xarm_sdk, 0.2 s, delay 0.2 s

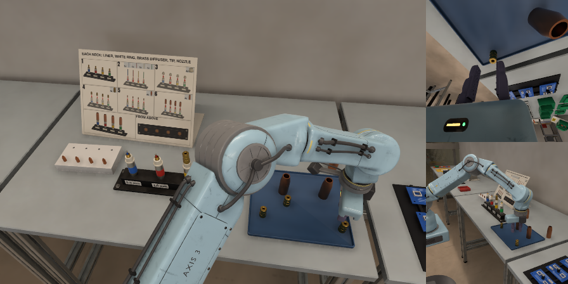R 470 -456 91, 0 1 -100, 95 -30 0, 30. Base. Camera 48 -173 717, 71 6 -70, 6 -100 -3
arm.set_servo_cartesian([470.4, -455.6, 91.4, -179.7, -0.3, 72.6])
arm.set_gripper_position(360)
base.move(0.0, 0.0, 0.0)

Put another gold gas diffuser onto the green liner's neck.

arm.set_servo_cartesian([465.2, -477.8, 72.5, -180.0, -0.1, 86.5])
